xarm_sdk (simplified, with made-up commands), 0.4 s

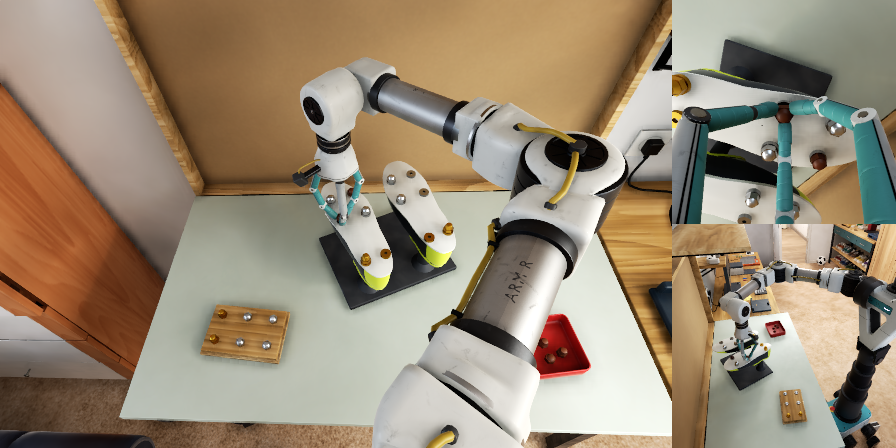R 576 -278 186, 0 0 -100, 100 -3 0, 13, tips 0 -13 199, 12 6 199, -10 7 199. Camera 39 -208 852, 61 -6 -79, -19 -98 -7
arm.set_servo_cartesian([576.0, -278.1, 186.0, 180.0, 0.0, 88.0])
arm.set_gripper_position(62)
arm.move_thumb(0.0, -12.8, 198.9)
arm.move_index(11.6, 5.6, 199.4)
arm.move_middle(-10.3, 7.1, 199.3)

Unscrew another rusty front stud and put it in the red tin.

arm.set_servo_cartesian([575.6, -277.4, 188.8, 180.0, -0.2, 94.5])
arm.set_gripper_position(1)
arm.move_thumb(0.0, -2.6, 195.6)
arm.move_index(-3.7, -1.6, 193.5)
arm.move_middle(3.4, -0.2, 194.1)
